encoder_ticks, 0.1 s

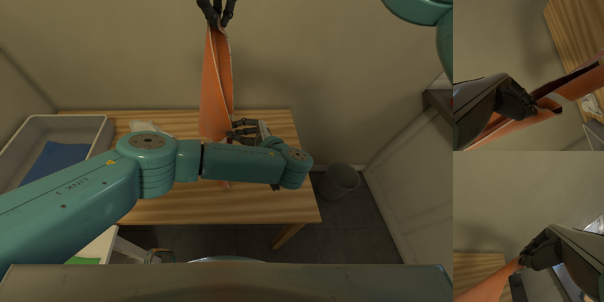R joints 117 -7 -98 70 66 -105 109, 525 16 683, 28 -11 -95, 73 -61 29, 0, tips 16 38 125, 22 50 126, 3 46 125. L joints 61 -15 -100 68 -4 -111 32, 469 -18 410, 39 85 -34, -91 42 0, 0, tips 13 -37 125, 22 -47 125, 4 -50 125. Torso joints 580. Base. Head 0 54. Camera 87 0 847, 58 0 -81, 0 -100 0
3377,1963,933,2845,2801,850,3292,0,16,38,125,22,50,126,3,46,125,2744,1875,909,2827,2000,791,2407,0,13,-37,125,22,-47,125,4,-50,125,580,0,0,2048,2048,2667

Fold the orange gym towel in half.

3378,1963,934,2845,2801,849,3293,0,19,70,111,19,29,115,5,38,120,2744,1875,909,2827,2000,790,2407,0,18,-69,110,18,-28,115,5,-41,121,580,0,0,2048,2048,2666
